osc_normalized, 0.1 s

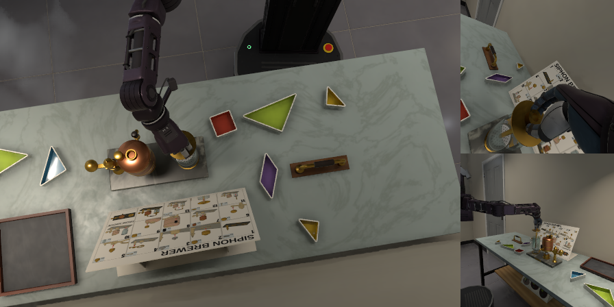R 553 -395 249, 0 0 -100, 78 63 1, 21, tips 12 23 104, 20 56 106, 5 57 105, -9 36 47, -18 35 43. Base. Camera 759 -268 1266, -18 0 -98, -1 100 0

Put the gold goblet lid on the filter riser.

[-0.001, -0.005, -0.004, 0.000, 0.000, 0.000, 0.84, 0.000, 0.000, 0.000, 0.000, 0.000, 0.000, 0.000, 0.000, 0.000, 0.000, 0.000, 0.000, 0.000, 0.000, 0.000, 0.000, 0.000, 0.000]
